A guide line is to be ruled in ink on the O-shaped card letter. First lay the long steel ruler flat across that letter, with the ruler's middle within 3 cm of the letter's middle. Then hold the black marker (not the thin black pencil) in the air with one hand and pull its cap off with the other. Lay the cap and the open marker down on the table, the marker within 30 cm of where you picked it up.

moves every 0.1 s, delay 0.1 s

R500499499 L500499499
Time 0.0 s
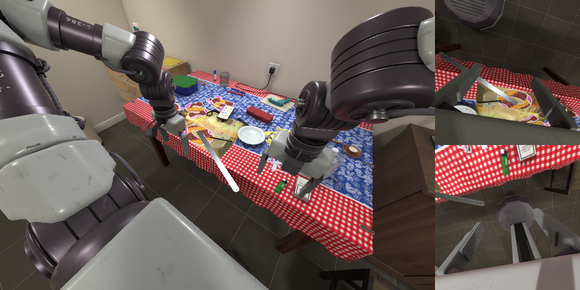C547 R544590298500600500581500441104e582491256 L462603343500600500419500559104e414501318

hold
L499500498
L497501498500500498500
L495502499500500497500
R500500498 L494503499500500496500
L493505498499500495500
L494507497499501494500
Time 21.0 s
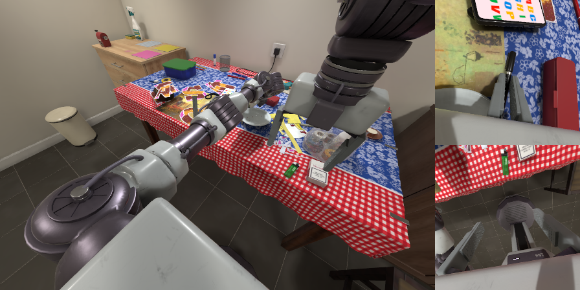C547 R543560298500600500581500441104e574477241 L541612426472577557575480564011e505565340

R500499499500500500460 L482485514
R500500500500501500460 L484475511500502500500
R500504510500504503460 L491468505500510500500
R500509522500509506460 L500467501501521499500
R500513533499512508467 L507480502501530499500
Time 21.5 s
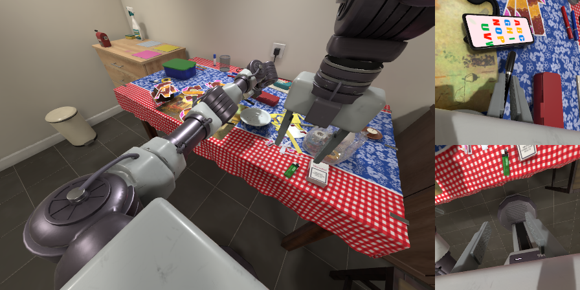C547 R543561301498600499579501439064e574478243 L535602432477577559580480557011e501560343

R499515539499514510500 L512495504500535499500
R499515541500515510500 L515505504499537499500
R500515541501515510500 L516507501500539499500
R501515541502515510500 L514505494500539499500
R500514541502515510500 L511503486500539499500
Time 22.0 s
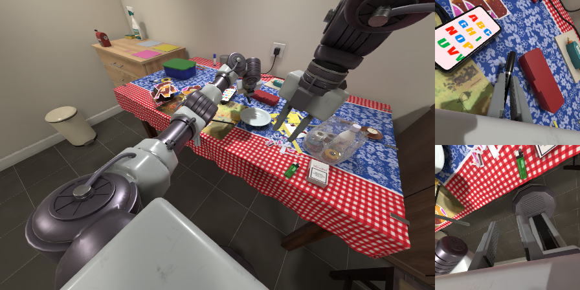C547 R543568320482598500561512422036e577489256 L541601434515577562598479503011e486566347

R500514542503515511500 L508500477499539499500
R500514543503514510500 L505499469499539499500
R501515543504514510500 L502496461499539499500
R501514543504514509500 L499494455499538499500
R501512538505512509500 L497491453499535499500e479490504
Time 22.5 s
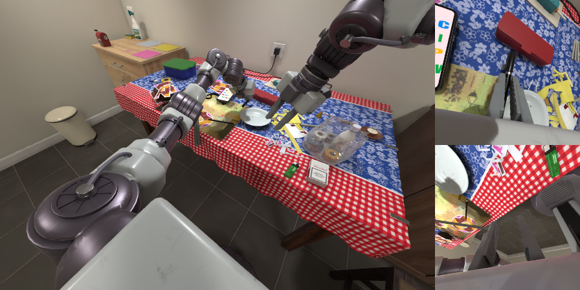C547 R543575341467594510537523410036e579502267 L544601422550576541580478444011e474568349

R501510534505510507500 L496491453499531499500e473481506
R501509533505510507500 L494491450498530500500e468474505
R501510537505512507500 L490490440498533500500e463473503
R501512540506513508500 L487489434498535500500e466473502
R502512540506512507500 L486489432498535500500e472476500
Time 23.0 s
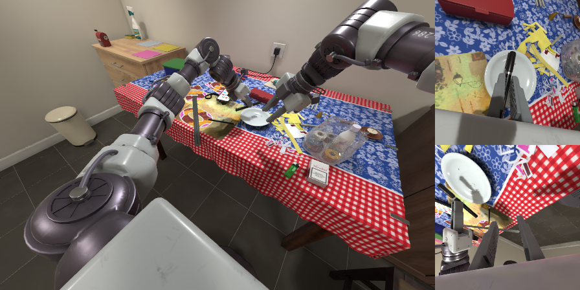C547 R544581358459589522519532407036e578514275 L542597401563576513545478414011e459561351

R501510534506510506500 L487490441497531500500e484478499
R502507525505508504500 L491491456498524500500e493481500
R501504516504505503500 L494494470498516500500e498486500
R501501507 L497496484499508500500e501493500
R500499501501501501500 Le502498501
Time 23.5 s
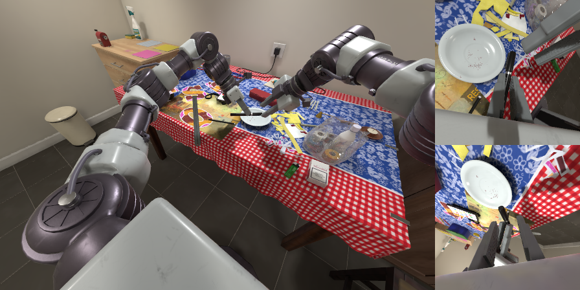C547 R544586374455582535501540408036e575525281 L536593376562576481502475403011e449551351

hold
L501499498
hold
hold
hold
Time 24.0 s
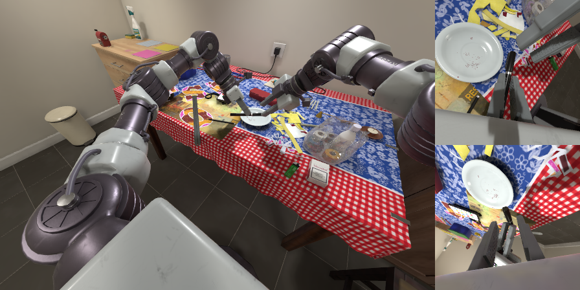C547 R544585374455582536500540408036e575525281 L536592375562576481501475403011e449550351

R499499496 L501500498
hold
L501500498
hold
hold
R497505500
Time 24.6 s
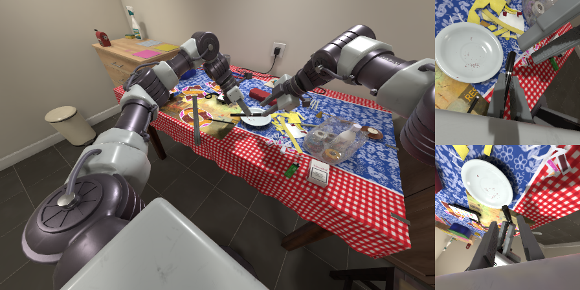C547 R544585374455582536500540408036e575525281 L537593375562576481501475403011e449551351

R494511503
R491517505
R491518506
R492515505
R494511503
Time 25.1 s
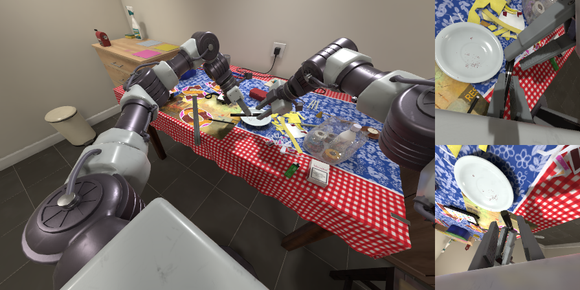C547 R541592376455582535501540408036e572529283 L537593375562576481501475403011e449551351

hold
hold
R501499498
hold
hold
R500499498500500500464
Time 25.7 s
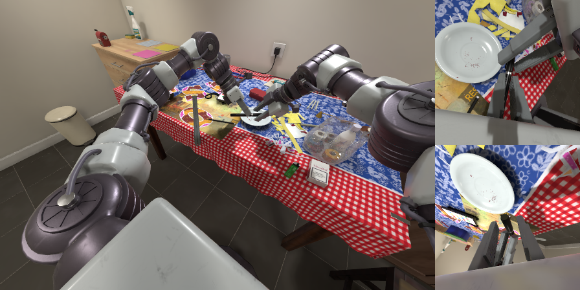C547 R540594377455582536500540408036e570532285 L537593375562576481501475403011e449551351

hold
hold
hold
hold
R499499497
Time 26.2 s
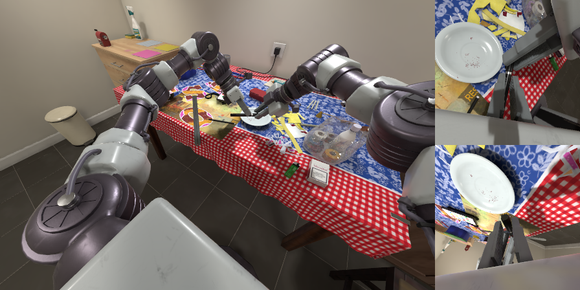C547 R540594377455582535500540408014e569532285 L537593375562576481501475403011e449551351

hold
hold
hold
hold
R509499498
R518499498
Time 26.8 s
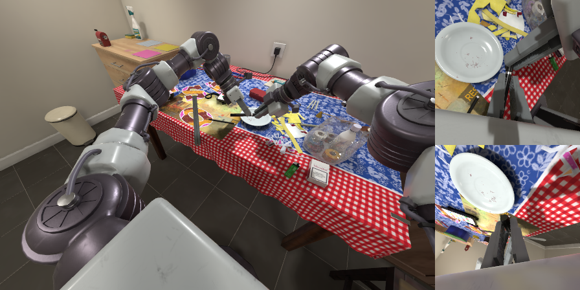C547 R540594377455582535501540408013e570531285 L536593375562576480501475403011e449550351

R528500498
R530500496 L498500498
R518503484496499500500 L498502492503500500500e491502499
R506507470490498500500 L497506485507500500500e479503498
R492511455485498499500 L496510478510499500500e471504495
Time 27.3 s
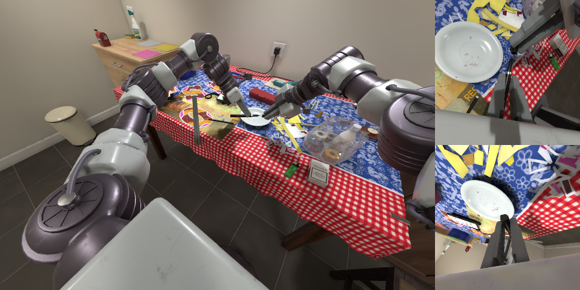C547 R550595376455582534501539408013e573532284 L536593375562577481501476403011e447551351

R481514447482498499500 L495513474511499500500e471505494
R477518444481497499500 L495517473511499500500
R478522448481497500500 L495521475511499500500
R484527461484498500500 L496526482509500500500
R490529474488499500500 L498528489506500500500
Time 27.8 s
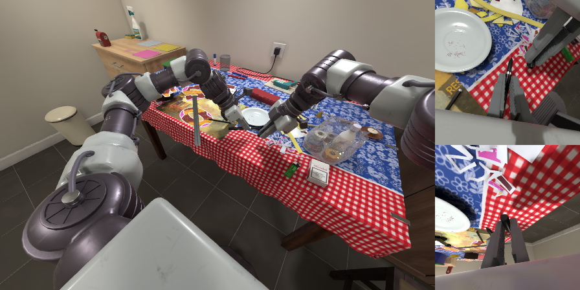C547 R542603352455589506505509401013e577528281 L534602363561579498503496400011e434554348

R495525487493499500500 L499524495503500500500
R499517494 L500517498
R500509497 L500508498
L500502498501500500500
R500501498500500499500 L500499499
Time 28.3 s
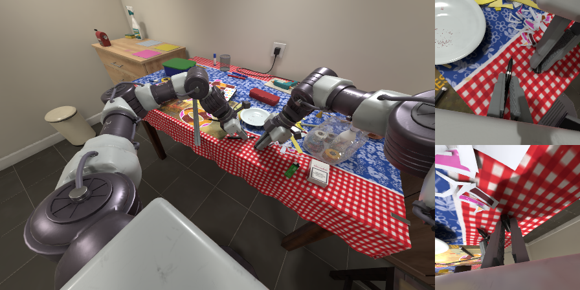C547 R540612347455589498506501400013e576533283 L534611361561579501502500400011e431559346

hold
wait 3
L500498500
hold
hold
hold
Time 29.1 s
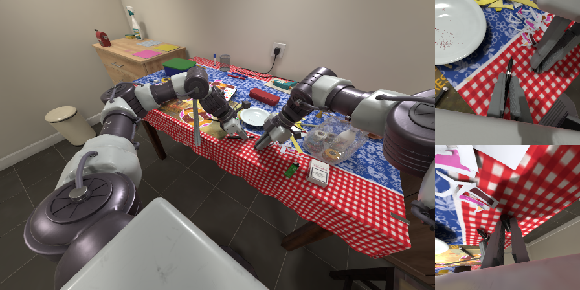C547 R540612347455589498506501400013e575533283 L534611361561579502502500400011e431559346

R500501498500500500516 L500499499500500500516
hold
hold
R500499498
hold
hold
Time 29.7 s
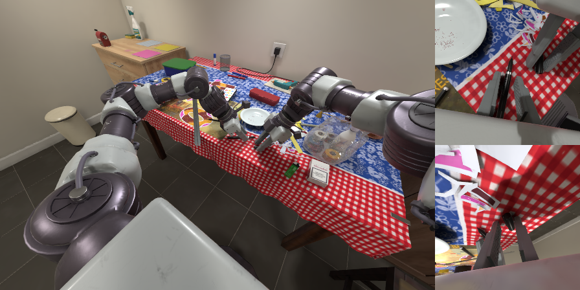C547 R540612347455589498506501400027e575533283 L534611361561579502502500400027e431559346

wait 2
R500499497 L501498499
R500492497 L501491498
R500483498 L500481498
R502468499501500500500 L497468498
R505458499 L493459499
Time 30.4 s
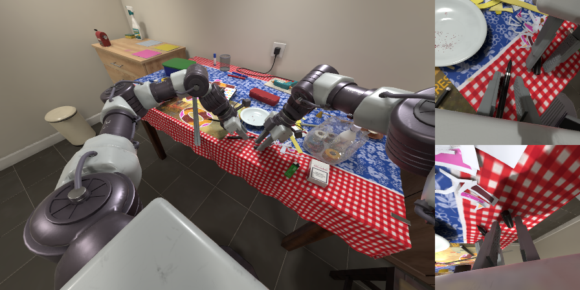C547 R540610347455589498506500400029e575531283 L534608361561579502503500400027e431558346

R508454498502500500500 L490456499499500500500
R509459498502500500500 L488461498498500500500e495479498
R507469498502500500500 L490471498e496480497
R505478499 L493479499e495484498
R502489498501500501500 L497489499
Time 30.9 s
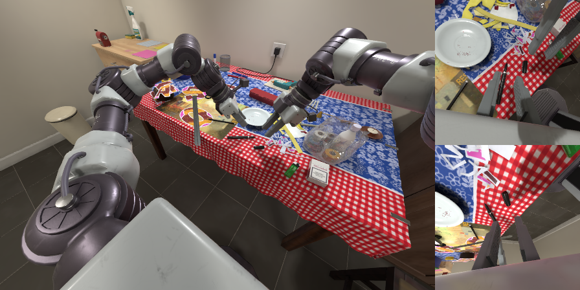C547 R543591347455590500506503400029e574519279 L529590361562579501503499400027e429548346

hold
R500499498
hold
hold
hold
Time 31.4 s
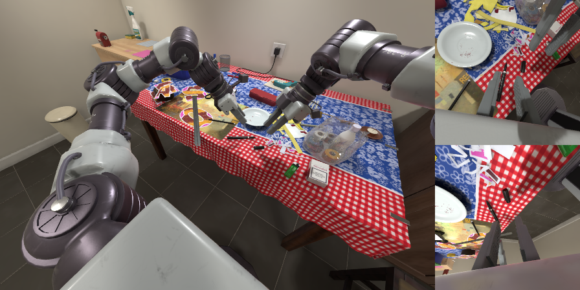C547 R544588347455589501506504400029e575518278 L528588361562579500503498400027e429546345

hold
hold
hold
hold
hold
